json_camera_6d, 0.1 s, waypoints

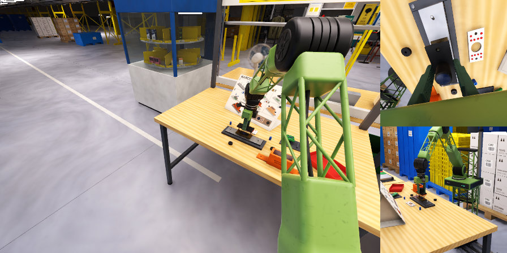R 347 8 995, 0 82 58, 62 -46 64, 43. Base. Camera 666, 0 -82 -58
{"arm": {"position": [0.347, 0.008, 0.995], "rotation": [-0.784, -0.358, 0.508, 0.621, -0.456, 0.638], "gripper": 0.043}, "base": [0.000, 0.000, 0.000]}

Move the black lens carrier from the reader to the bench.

{"arm": {"position": [0.346, -0.029, 0.967], "rotation": [-0.784, -0.358, 0.507, 0.621, -0.451, 0.641], "gripper": 0.037}, "base": [0.000, 0.000, 0.000]}
